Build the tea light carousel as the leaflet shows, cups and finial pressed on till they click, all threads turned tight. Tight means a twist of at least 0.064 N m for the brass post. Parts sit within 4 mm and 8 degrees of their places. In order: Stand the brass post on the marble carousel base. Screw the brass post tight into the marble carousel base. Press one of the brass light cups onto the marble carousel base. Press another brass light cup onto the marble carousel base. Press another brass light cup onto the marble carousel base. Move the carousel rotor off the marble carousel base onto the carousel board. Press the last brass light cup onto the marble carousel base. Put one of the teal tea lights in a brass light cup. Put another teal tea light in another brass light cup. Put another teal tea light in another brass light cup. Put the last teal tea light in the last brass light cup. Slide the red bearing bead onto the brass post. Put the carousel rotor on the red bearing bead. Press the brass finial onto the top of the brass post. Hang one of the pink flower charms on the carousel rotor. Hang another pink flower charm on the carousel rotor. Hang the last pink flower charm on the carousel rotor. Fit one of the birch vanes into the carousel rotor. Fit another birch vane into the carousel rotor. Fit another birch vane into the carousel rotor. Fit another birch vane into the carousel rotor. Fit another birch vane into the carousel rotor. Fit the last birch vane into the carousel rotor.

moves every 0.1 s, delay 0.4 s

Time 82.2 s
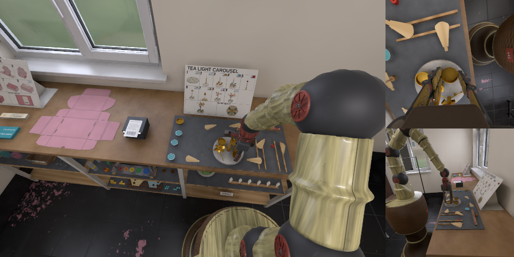C555 R555706349500600500473500404044e549550291

R501499499
hold
hold
hold
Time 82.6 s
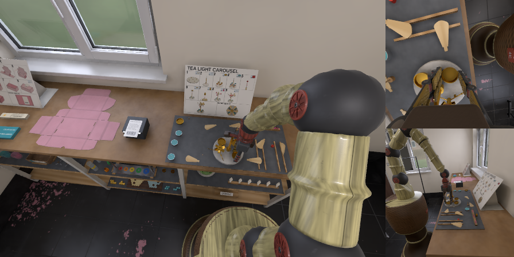C555 R555708349500600500473500404044e549551292

R500499499
hold
R500499499500500500510
R501499499500500500509
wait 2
R500498499
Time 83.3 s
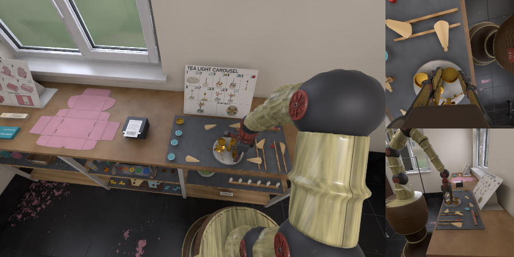C555 R555708349500600500473500404044e549551292

hold
R500496499
R501491499
R501487499500500500481
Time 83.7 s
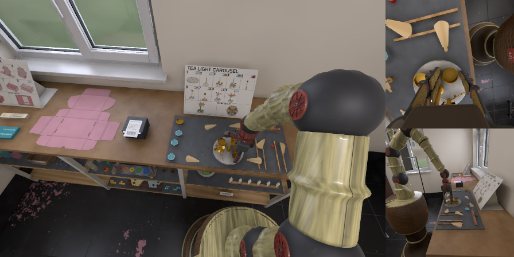C555 R555708349500600500473500404053e549551292

R501490499
hold
hold
hold
